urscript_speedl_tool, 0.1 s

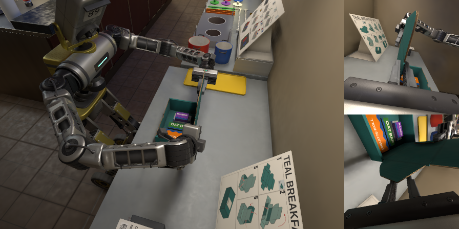R 87 566 403, 36 63 69, 15 -77 62, 24. L 121 554 633, -25 8 -96, -97 -1 25, 8. Base. Camera 753, 0 74 67, 100 0 0

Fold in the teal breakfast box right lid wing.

speedl(in_tool([0.108, -0.008, -0.029, 0.00, 0.00, 0.00]), a=5) # right
rq_move(255) # right
speedl(in_tool([0.000, 0.000, 0.000, 0.00, 0.00, 0.00]), a=5) # left
rq_move(241) # left
set_base([0.000, 0.000, 0.00])
